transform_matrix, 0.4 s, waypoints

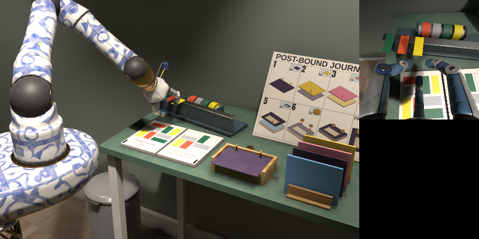R 553 162 94, 61 31 -73, 5 -93 -35, 37, tips 0 -24 146, 21 12 147, -27 16 146. Base. Camera -172 -1184 762, 45 78 -43, 86 -50 -1
matrix: 0.790 0.052 0.611 0.553 -0.178 -0.934 0.310 0.162 0.587 -0.353 -0.728 0.094; gripper: 0.037; thumb: 0.000 -0.024 0.146; index: 0.021 0.012 0.147; middle: -0.027 0.016 0.146
base: 0.000 0.000 0.000

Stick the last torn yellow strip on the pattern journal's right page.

matrix: 0.723 -0.029 0.690 0.592 -0.278 -0.927 0.252 0.183 0.632 -0.375 -0.678 0.087; gripper: 0.033; index: 0.021 0.013 0.147; middle: -0.021 0.012 0.146
